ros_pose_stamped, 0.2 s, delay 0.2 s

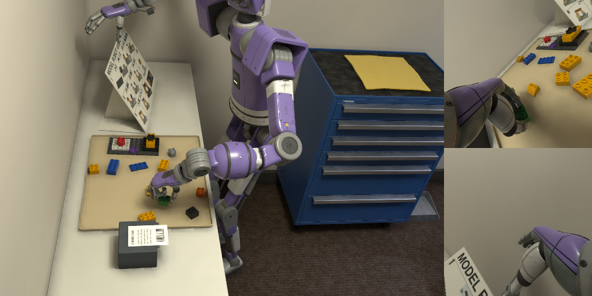R 476 -275 1206, 39 0 -92, 92 0 39, 96, tips 15 -12 123, 21 106 124, 4 106 125, -13 107 122. L 469 328 912, 0 1 -100, -76 65 0, 27, tips 15 -25 124, 23 -68 125, 7 -67 125, -10 -42 56. Base. Camera 905 1318 1990, -42 -66 -62, -88 46 11
right_pose: {position: {x: 0.4757, y: -0.2745, z: 1.2062}, orientation: {x: 0.693, y: 0.692, z: 0.143, w: 0.140}}
right_gripper: {position: 0.0960}
right_thumb: {thumb_x: 0.0149, thumb_y: -0.0121, thumb_z: 0.1231}
right_index: {index_x: 0.0211, index_y: 0.1057, index_z: 0.1242}
right_middle: {middle_x: 0.0039, middle_y: 0.1063, middle_z: 0.1253}
right_ring: {ring_x: -0.0126, ring_y: 0.1067, ring_z: 0.1216}
left_pose: {position: {x: 0.4693, y: 0.3277, z: 0.9116}, orientation: {x: -0.417, y: 0.909, z: 0.003, w: 0.003}}
left_gripper: {position: 0.0271}
left_thumb: {thumb_x: 0.0152, thumb_y: -0.0254, thumb_z: 0.1240}
left_index: {index_x: 0.0232, index_y: -0.0677, index_z: 0.1253}
left_middle: {middle_x: 0.0066, middle_y: -0.0672, middle_z: 0.1247}
left_ring: {ring_x: -0.0098, ring_y: -0.0420, ring_z: 0.0562}
base: {forward: 0.0000, left: 0.0000, turn_left: 0.000}

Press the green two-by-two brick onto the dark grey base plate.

right_pose: {position: {x: 0.4754, y: -0.2747, z: 1.2065}, orientation: {x: 0.693, y: 0.692, z: 0.143, w: 0.140}}
right_thumb: {thumb_x: 0.0149, thumb_y: -0.0120, thumb_z: 0.1231}
left_pose: {position: {x: 0.4615, y: 0.2421, z: 0.9200}, orientation: {x: -0.276, y: 0.961, z: 0.001, w: 0.001}}
left_gripper: {position: 0.0120}
left_thumb: {thumb_x: 0.0162, thumb_y: -0.0384, thumb_z: 0.1210}
left_index: {index_x: 0.0225, index_y: -0.0616, index_z: 0.1240}
left_middle: {middle_x: 0.0063, middle_y: -0.0611, middle_z: 0.1228}
left_ring: {ring_x: -0.0097, ring_y: -0.0414, ring_z: 0.0565}
base: {forward: 0.0001, left: 0.0000, turn_left: 0.000}
